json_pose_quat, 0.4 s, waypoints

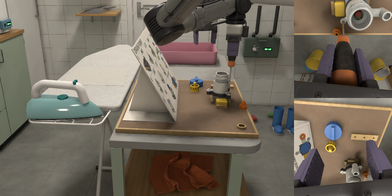R 560 -260 218, 0 0 -100, -52 -85 0, 70. L 308 -124 236, 0 1 -100, 55 -84 0, 29. Base. Camera -378 854 523, 72 -59 -38, -64 -77 -1
{"right": {"position": [0.560, -0.260, 0.218], "rotation": [0.001, -0.962, 0.272, -0.001], "gripper": 0.070}, "left": {"position": [0.308, -0.124, 0.236], "rotation": [0.003, -0.959, -0.284, -0.001], "gripper": 0.029}, "base": [0.000, 0.000, 0.000]}

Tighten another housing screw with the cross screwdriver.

{"right": {"position": [0.560, -0.259, 0.217]}, "left": {"position": [0.308, -0.123, 0.233], "rotation": [0.002, -0.999, -0.048, 0.000], "gripper": 0.000}}
